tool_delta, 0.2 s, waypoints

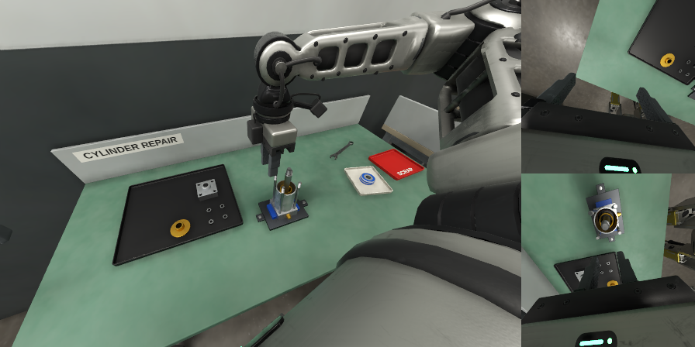R 20 271 299, -1 100 0, 35 1 -94, 32. L -409 225 77, 0 100 0, 84 0 54, 110. Base. Head -33 45. Camera 478, 0 71 71, 100 0 0

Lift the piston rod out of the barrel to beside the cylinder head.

R537505489499501500500 L500500500 B500500500 E500500
